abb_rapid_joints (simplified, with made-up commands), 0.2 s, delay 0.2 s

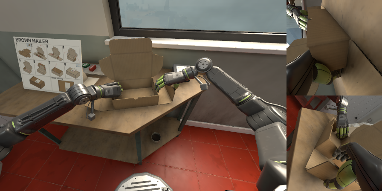R joints 64 48 -52 88 111 -69 -64, 522 -164 41, 21 27 -94, -2 96 27, 67, tips 15 2 124, 21 84 126, 4 84 125, -12 85 122, -27 87 109. L joints 61 48 -63 112 53 -42 -41, 559 107 23, 79 2 -61, -3 100 -1, 0, tips 15 -38 124, 21 -50 125, 4 -50 124, -13 -49 122, -27 -52 108. Torso joints 229. Base. Head -5 44. Camera 103 -9 422, 72 -7 -69, -9 -100 0
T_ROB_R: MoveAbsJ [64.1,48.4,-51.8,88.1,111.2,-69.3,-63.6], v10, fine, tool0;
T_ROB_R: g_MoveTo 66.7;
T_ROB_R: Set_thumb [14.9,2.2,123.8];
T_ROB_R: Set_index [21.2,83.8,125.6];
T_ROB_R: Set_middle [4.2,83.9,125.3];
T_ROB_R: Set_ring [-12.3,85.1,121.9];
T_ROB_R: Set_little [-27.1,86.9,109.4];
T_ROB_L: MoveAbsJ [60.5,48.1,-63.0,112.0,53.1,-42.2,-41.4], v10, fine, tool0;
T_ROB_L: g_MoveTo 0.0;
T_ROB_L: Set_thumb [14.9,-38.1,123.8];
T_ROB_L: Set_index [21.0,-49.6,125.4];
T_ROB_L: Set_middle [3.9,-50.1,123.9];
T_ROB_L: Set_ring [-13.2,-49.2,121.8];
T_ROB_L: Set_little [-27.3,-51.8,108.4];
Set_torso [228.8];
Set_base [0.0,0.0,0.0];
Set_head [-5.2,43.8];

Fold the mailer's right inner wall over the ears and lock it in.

T_ROB_R: MoveAbsJ [65.0,46.5,-49.4,86.4,118.8,-68.2,-65.4], v150, fine, tool0;
T_ROB_R: g_MoveTo 34.1;
T_ROB_R: Set_thumb [16.9,32.6,122.0];
T_ROB_R: Set_index [20.1,70.4,124.6];
T_ROB_R: Set_middle [4.2,76.8,124.3];
T_ROB_R: Set_ring [-12.3,79.1,121.9];
T_ROB_R: Set_little [-27.1,80.9,109.4];
T_ROB_L: MoveAbsJ [59.2,48.4,-63.2,112.2,51.4,-41.1,-41.2], v40, fine, tool0;
T_ROB_L: g_MoveTo 0.4;
T_ROB_L: Set_thumb [18.7,-74.4,104.6];
T_ROB_L: Set_index [17.7,-21.7,109.4];
T_ROB_L: Set_middle [4.0,-45.6,122.1];
T_ROB_L: Set_ring [-12.5,-46.3,120.6];
T_ROB_L: Set_little [-27.4,-51.8,108.3];
Set_torso [227.9];
Set_base [0.0,0.1,0.0];
